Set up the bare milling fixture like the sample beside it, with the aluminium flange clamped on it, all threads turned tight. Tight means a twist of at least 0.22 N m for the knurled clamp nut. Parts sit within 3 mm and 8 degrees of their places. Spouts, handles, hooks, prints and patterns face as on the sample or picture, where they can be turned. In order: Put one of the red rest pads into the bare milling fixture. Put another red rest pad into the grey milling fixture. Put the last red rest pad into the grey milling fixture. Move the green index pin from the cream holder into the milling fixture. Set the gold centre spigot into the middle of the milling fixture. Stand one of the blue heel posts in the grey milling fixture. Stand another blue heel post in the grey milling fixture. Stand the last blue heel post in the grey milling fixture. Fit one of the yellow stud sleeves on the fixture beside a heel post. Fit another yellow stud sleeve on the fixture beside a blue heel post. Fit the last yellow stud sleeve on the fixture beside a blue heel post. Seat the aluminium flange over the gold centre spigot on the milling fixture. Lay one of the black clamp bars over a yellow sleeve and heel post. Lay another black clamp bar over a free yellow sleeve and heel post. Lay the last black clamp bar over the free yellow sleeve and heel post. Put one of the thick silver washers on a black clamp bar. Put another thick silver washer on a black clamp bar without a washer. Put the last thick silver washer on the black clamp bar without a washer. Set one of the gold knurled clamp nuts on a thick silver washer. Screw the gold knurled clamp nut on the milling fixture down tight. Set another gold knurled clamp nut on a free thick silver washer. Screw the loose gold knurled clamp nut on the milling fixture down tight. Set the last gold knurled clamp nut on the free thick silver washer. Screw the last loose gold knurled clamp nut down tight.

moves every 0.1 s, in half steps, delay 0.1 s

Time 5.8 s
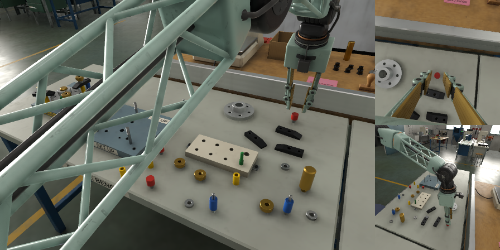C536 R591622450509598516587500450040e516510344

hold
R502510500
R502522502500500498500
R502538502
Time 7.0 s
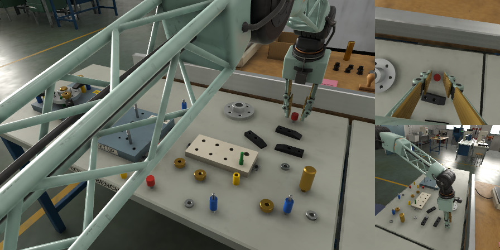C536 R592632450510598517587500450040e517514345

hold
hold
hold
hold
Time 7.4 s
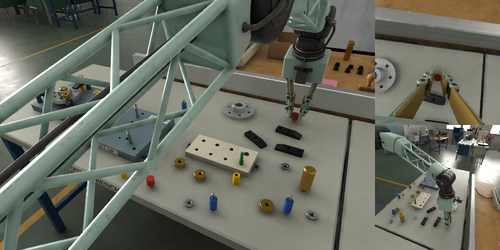C536 R592632450510598517587500450023e517514345

hold
hold
R496486499
R488472500
R460456500
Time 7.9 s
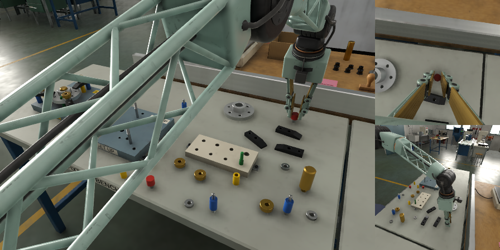C536 R591630450510598517587500450022e516513345

R427456499
R401454498
R389456498498500502500
R387464498
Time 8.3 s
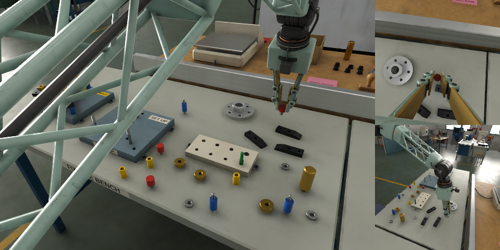C536 R576621450511598518587499450022e508497344

R387468498
R387470498
R387472498
R385474499
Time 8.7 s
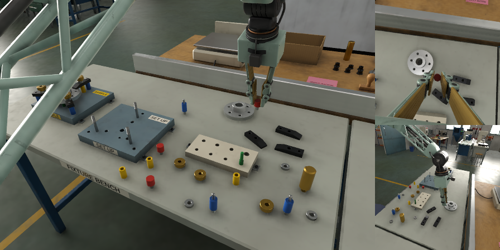C536 R553615450511598518587500450022e494480343

R385474499
R385474499
R385476499
R385478499
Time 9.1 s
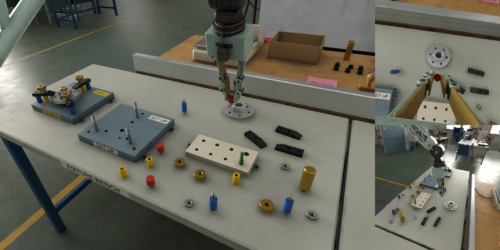C536 R530610450511598518587500450022e481469342

R385480499498498502500
R385480499
R385482499
R385482499
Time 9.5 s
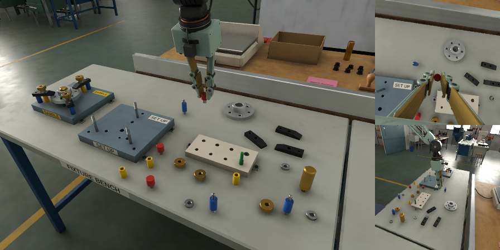C536 R506606450511598517587499451022e467460341

R385484499
R383486499
R383486499
R383490499
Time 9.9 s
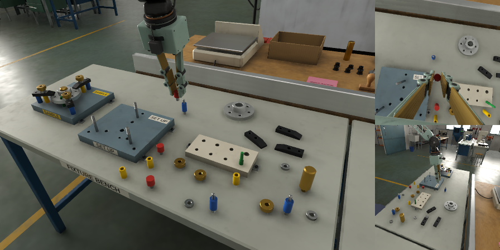C536 R482602450511598517587499451022e453454340

R385492499
R385496497
R385500497
R393512498
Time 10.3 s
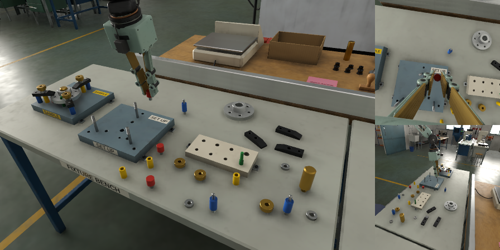C536 R458601450511598517587499451022e440450339

R407522500
R437542501
R468560499
R490574501
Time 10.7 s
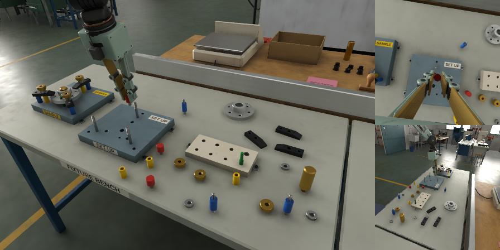C536 R442607450511598516587499451022e429452342

R498572500
R500556500
R502534498
R500516498
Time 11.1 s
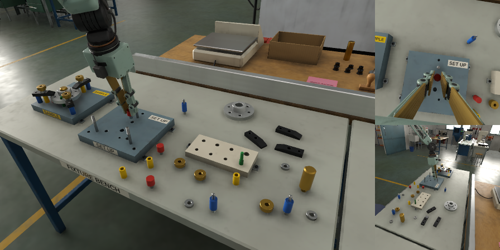C536 R441621450509598516587500451022e429459347

R500506500
hold
hold
hold
R500506502
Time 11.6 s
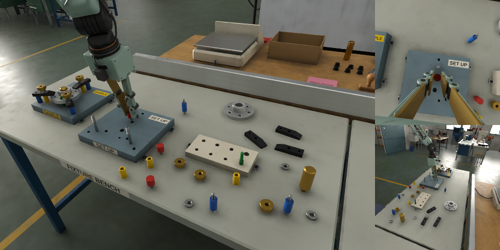C536 R441622450509598517587500451022e429460348

R499512504
R499518504
R500518500
R498520498
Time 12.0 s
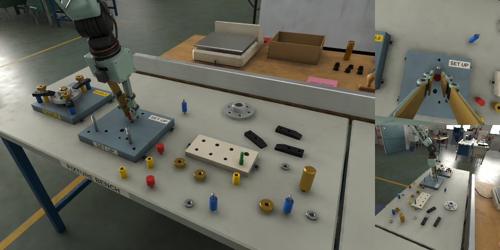C536 R441624450509598516587500451022e429461349

R498524500
R500526500
R500520500500498502500
R500514500
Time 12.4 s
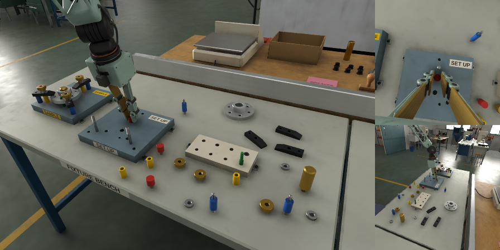C536 R441627450510598517587500451022e429463351

hold
hold
R498504500
R498502500500500500510
R498500500
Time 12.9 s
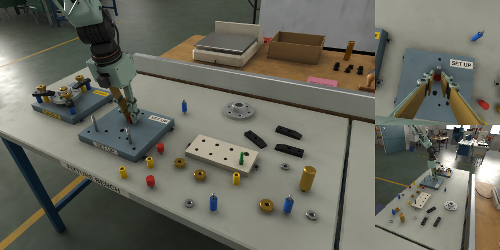C536 R441628450509598517588500452022e430463351

hold
R500500500
R502498500
R500486500
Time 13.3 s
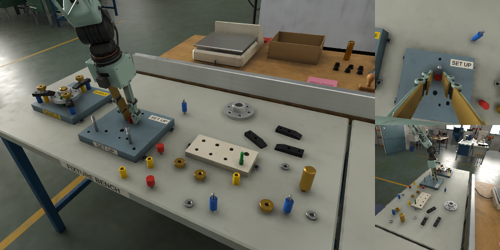C536 R441628450509598517588500452033e429463351

R500470498
R505450493
R514442484
R532446460496498501500
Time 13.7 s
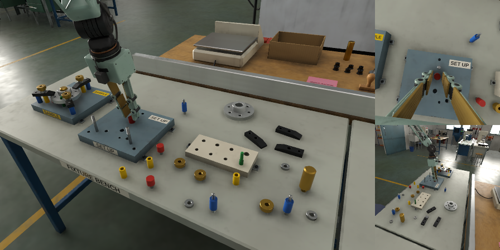C536 R441623450509598517588500452033e430460348

R550460437491496505500
R562478424487496506500
R567488417485496508507
R567500417480496509500
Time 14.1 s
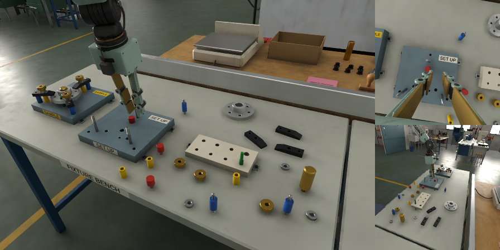C536 R450614439507599514589501454033e436451340

R569508417480496509500
R566520421483496508500
R562526422487496504500
R549536441
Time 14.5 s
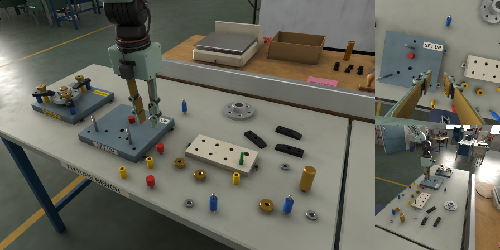C536 R463615422500600504590501456040e447448336

R533540456494498499500
R516538476
R505528493
R500514500
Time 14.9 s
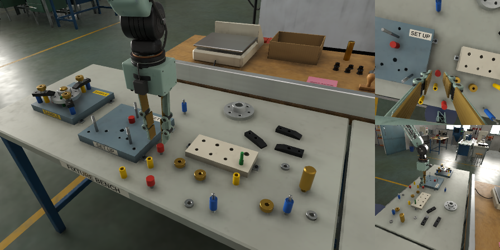C536 R471623412499600501591501458040e453449336

R500508500
hold
hold
hold
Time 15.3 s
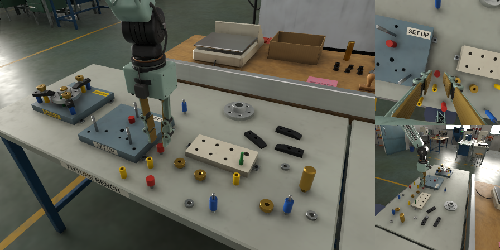C536 R471625412500600500591500458040e453451337

hold
hold
R500508500
R498518502
R498530502
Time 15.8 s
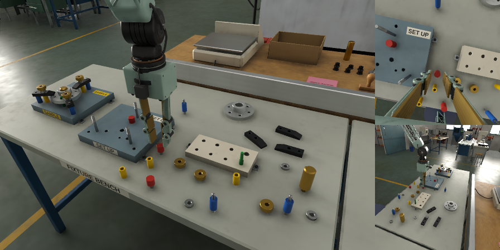C536 R471626412500600500591500458040e453451338

R500532500
R500526500
R500518500
R500510500
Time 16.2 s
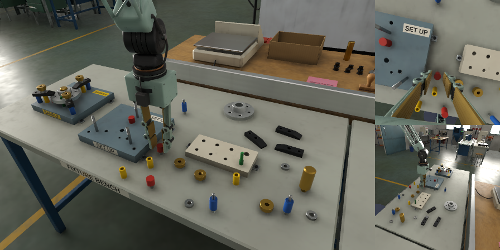C536 R471631412500600500591500458040e453455341

hold
hold
R500498500502500500473
hold
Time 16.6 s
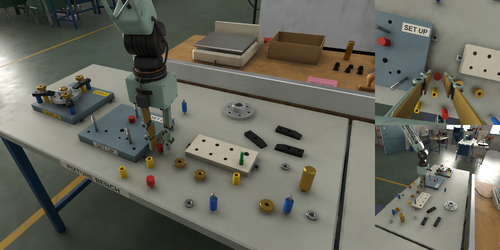C536 R471632412500600500591500458040e453455341

hold
hold
hold
hold
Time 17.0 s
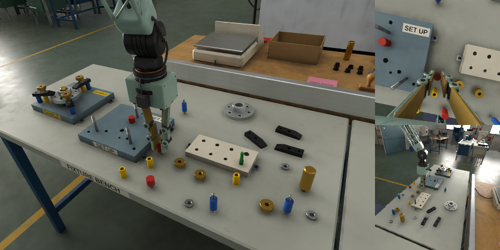C536 R471632412500600500591501458023e454455341

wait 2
R500486500
R498466500498498500500
R489434504498490498500
R476412511498482498500
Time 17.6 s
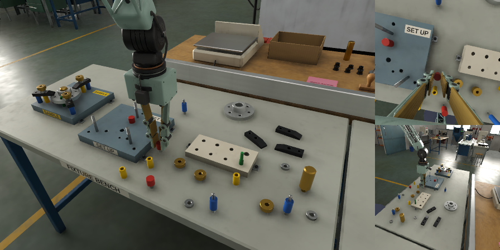C536 R470628412500600500591500459022e453453339

R457402520498474500500
R442410526498470500500
R426426534498466502500
R418440536500462502500
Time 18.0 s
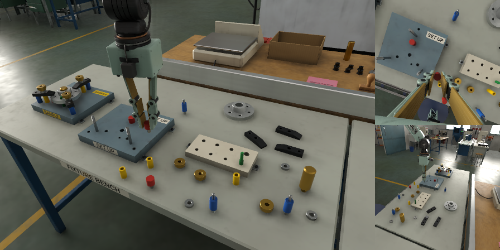C536 R461609416501600500597499476022e446444333

R416468538500462502500
R420500537500464502500
R437540527500470502500
R459568518502476502500
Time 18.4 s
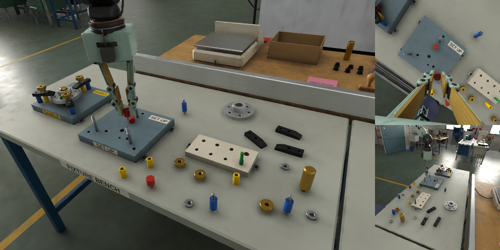C536 R445604424501600499600499503022e436444333

R481580507504486503500
R494574501504494503500
R502554498
R502534498
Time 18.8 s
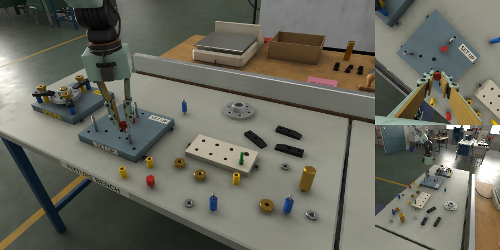C536 R441619426500600499599500512022e433452341

R502514500
R500506500500500500500
hold
hold
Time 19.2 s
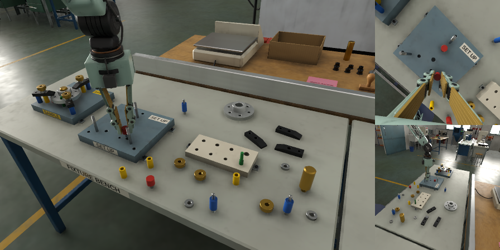C536 R441623426500600500599500512022e434454343

hold
R500506500
R500512500
R500518500
R500518498
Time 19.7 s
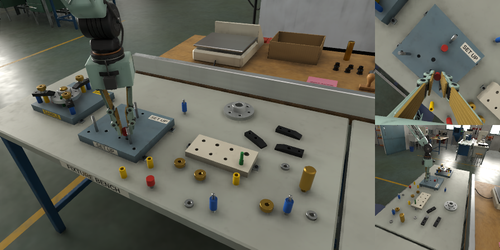C536 R441624426500600500599500512022e434455344

R500520500
R500522500
R500522500
R500518500
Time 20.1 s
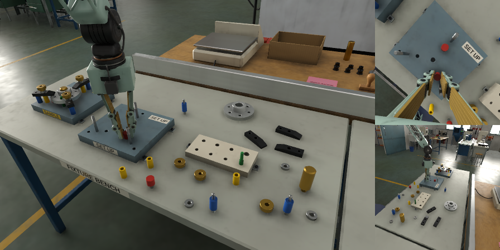C536 R441628426500600500599500512022e434457345

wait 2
R500504500
R500502500500500500510
R500500500
hold
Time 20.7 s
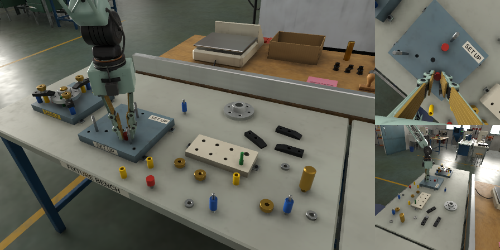C536 R441629426500600500599500512022e434457346

hold
hold
hold
R500498500
R500484500
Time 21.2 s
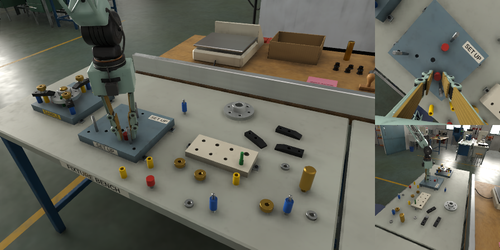C536 R441629426500600500599500512033e434457346

R500464500
R498432500
R500412498
R506412485500496500500
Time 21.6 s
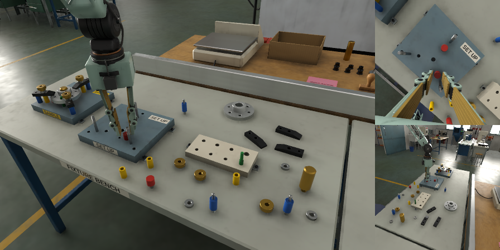C536 R441622426500600500599500512033e434453342

R519428468498492500500
R533454440498486500500
R547476416498482500500
R555496399498480500500
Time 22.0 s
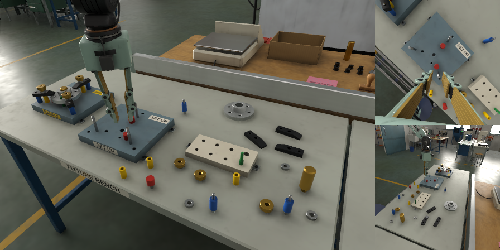C536 R444607419500600500599499517033e435442332

R555510399498480500507
R553524399498482500500
R553532401496482499500
R553540403496482499500
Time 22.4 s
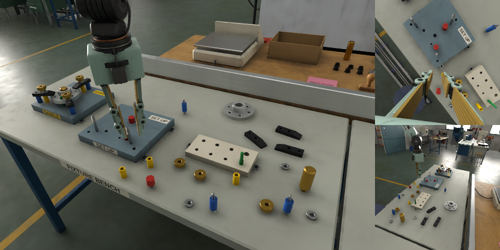C536 R455608399500600502595499531033e442434322

R550548410496482499500
R539554427496484499500
R528554448496488499500
R514544472496494497500
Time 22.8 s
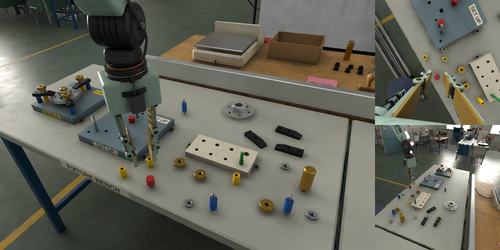C536 R465617380499600502591500542040e449433318

R506530487
R500516500
R500508500
hold
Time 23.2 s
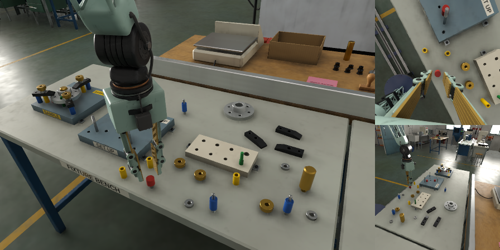C536 R467624377500600500589500545040e452436322

hold
hold
R500508500
R502518500
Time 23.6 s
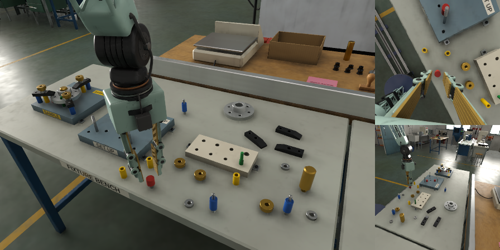C536 R467624377500600500590500545040e452436322

R502532500
R502536500
R500528502
R500518500500498500500
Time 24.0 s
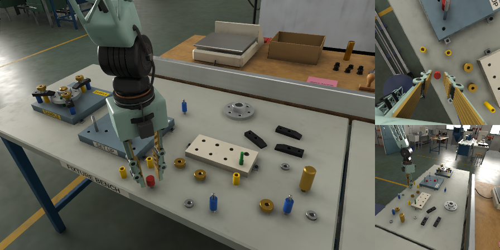C536 R467631377500600500590500545040e453440326

R500508500
hold
hold
R500498500500500500473
hold
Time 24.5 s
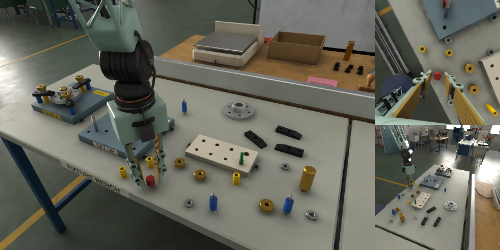C536 R467632377500600500589500545040e453441328

hold
hold
hold
hold
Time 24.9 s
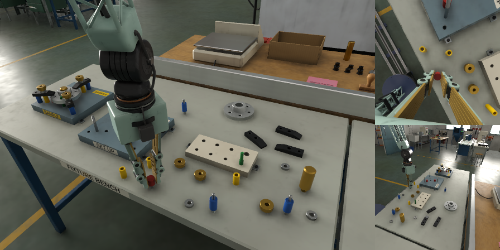C536 R467632377500600500589500545023e453441328

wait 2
R498486500
R498468502502498500500
R493440509502494500500
R485424520500490502500
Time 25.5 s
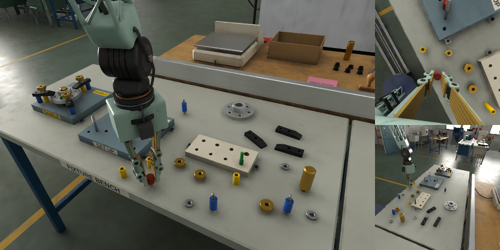C536 R467629377500600500589500546022e452439326

R470418536498486502500
R458424552498482500500
R446436567500478500500
R440448576500476500500
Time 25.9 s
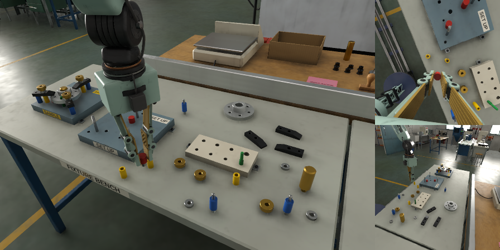C536 R462614384500600500584500554022e446432318

R435462583500474502500
R433472585502474502500
R431482587502474502500
R431490587504474503500
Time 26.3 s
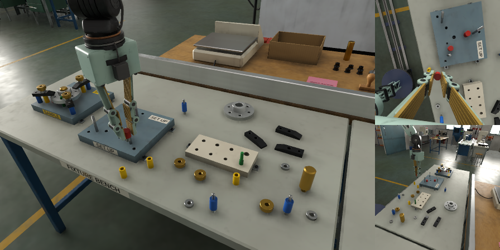C536 R449605400501600499573500568022e438433321

R430500589504474503500
R431508587504474503500
R433520587504474501500
R433530585504474501500
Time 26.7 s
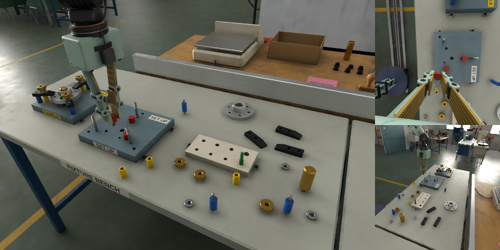C536 R435604418500600499559501580022e430441331

R438544576504476503500
R446554567504480503500
R462564549504484503500
R477562531506488503500
